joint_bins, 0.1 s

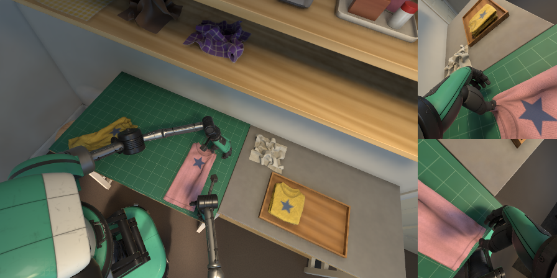R joints 99 35 -99 101 88 -82 112, 455 -49 56, -41 43 -80, 55 -58 -60, 38, tips 15 21 125, 21 74 126, 4 74 125, -13 74 122, -27 77 109. L joints 73 17 -43 50 62 -73 -31, 678 130 53, -7 7 -99, -66 74 10, 42, tips 15 -18 124, 21 -76 125, 4 -76 125, -13 -76 122, -28 -79 110. Torso joints 229. Base. Camera 320 -176 1007, 33 37 -87, 87 -49 12

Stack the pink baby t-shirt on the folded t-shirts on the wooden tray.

133 126 127 131 122 123 128 123 128 127 128 128 129 128 128 129 128 128 129 128 128 129 128 126 131 130 135 128 130 134 136 128 129 128 128 127 128 128 127 128 128 127 128 128 127 128 128 128 128 128
